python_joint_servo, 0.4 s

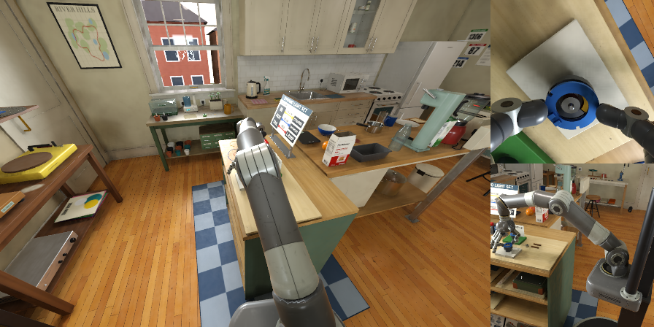R joints -19 47 -25 63 -6 88 -92, 729 70 83, 1 2 -100, 48 87 2, 48, tips 0 -37 159, 30 97 176, 0 34 161, -30 97 176. Torso joints 682. Base. Camera 4 148 683, 80 -8 -59, -10 -99 0
arm.servo_j([-0.328, 0.821, -0.441, 1.098, -0.103, 1.539, -1.599])
arm.gripper.move(0.048)
arm.move_thumb(0.000, -0.037, 0.159)
arm.move_index(0.030, 0.097, 0.176)
arm.move_middle(0.000, 0.034, 0.161)
arm.move_ring(-0.030, 0.097, 0.176)
torso.move(0.682)
base.move(0.000, 0.000, 0.000)

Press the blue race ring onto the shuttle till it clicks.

arm.servo_j([-0.329, 0.822, -0.439, 1.107, -0.098, 1.525, -1.595])
arm.gripper.move(0.033)
arm.move_thumb(0.000, -0.032, 0.158)
arm.move_index(0.030, 0.096, 0.176)
arm.move_middle(0.000, 0.028, 0.159)
arm.move_ring(-0.030, 0.096, 0.176)
